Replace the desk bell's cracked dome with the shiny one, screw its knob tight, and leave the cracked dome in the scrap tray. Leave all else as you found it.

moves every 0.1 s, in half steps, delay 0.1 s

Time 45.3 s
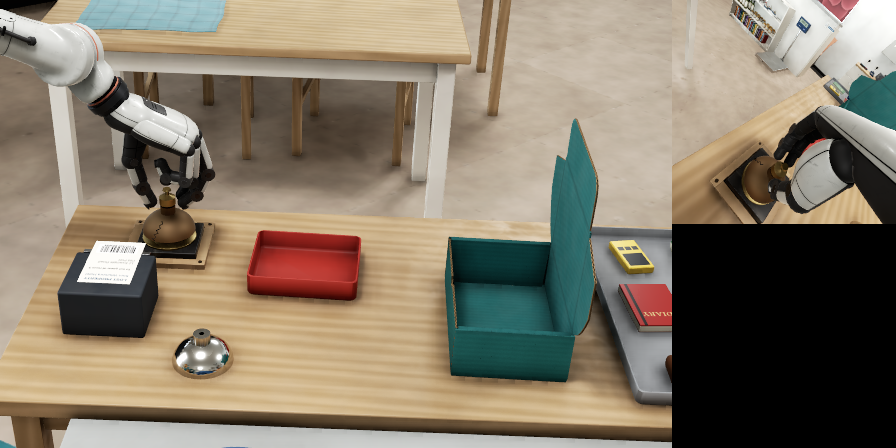C530 R439691607500600501597500524031t521541677i534593678m508592678r486557594l470555585e314594569

R499500498497538500500
R499500498497542500500
R499500498497550500500
R500498497497556500500
R500498497497568500500
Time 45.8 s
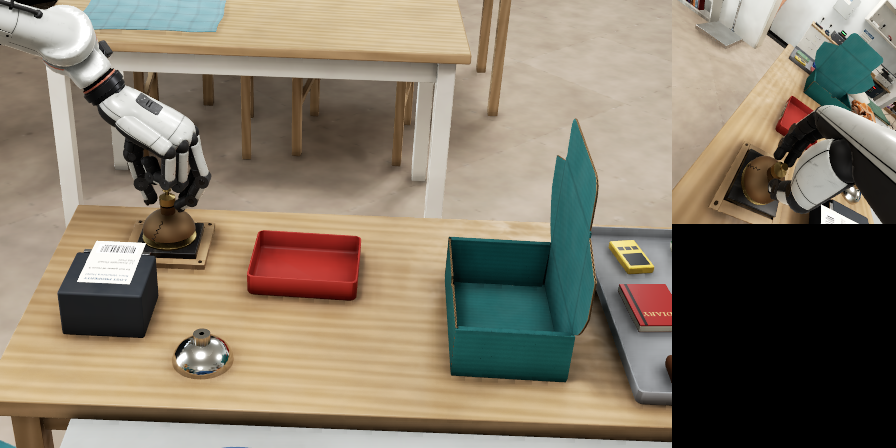C530 R439691607500600501599500488031t521541677i534593678m508592678r486557594l470555585e316594568

R499500498497580500500
R500500500498590501500
R502500499497596503500
R500500500497600503500
R497500500497602503500
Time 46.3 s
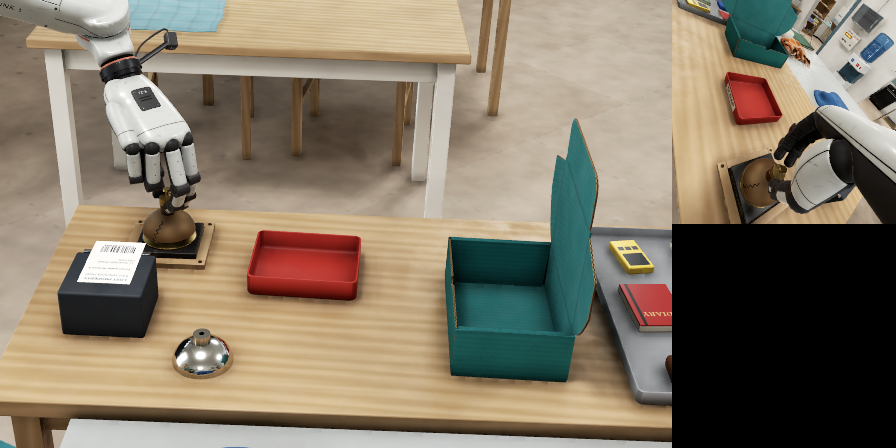C530 R440690607501600501563500422031t521541677i534593678m508592678r486557594l470555585e331595576

R499502498498606504500
R499502498498606504500
R497502500499604506500
R497502500501604504500
R499504498500604503500
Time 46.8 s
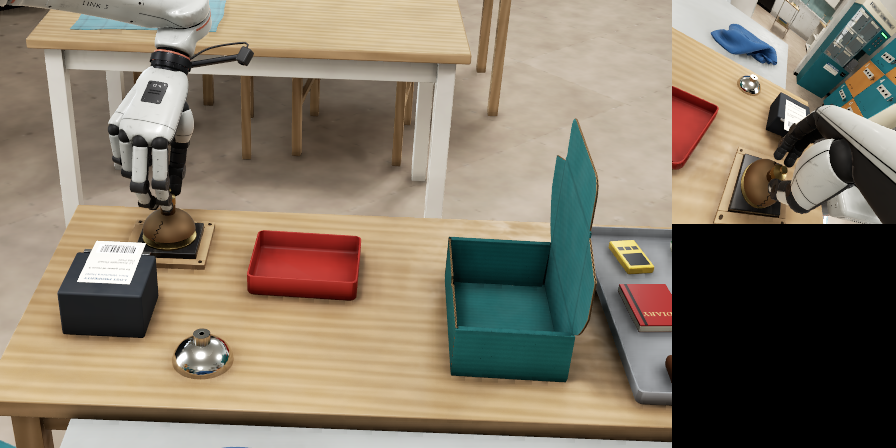C530 R440690607501600499460500408031t521541677i534593678m508592678r486557594l470555585e357603590

R497502500501604502500
R497502500503604503500
R497500500503602503500
R497500500504588502500
R497498500503566500500
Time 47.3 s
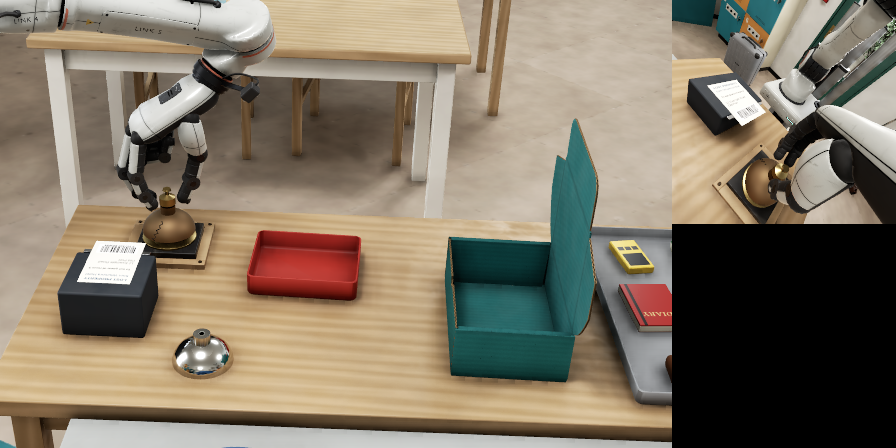C530 R439691607500600498404500473031t521541677i534593678m508592678r486557594l470555585e374612589

R496498498503542500500
hold
R497496500
hold
hold
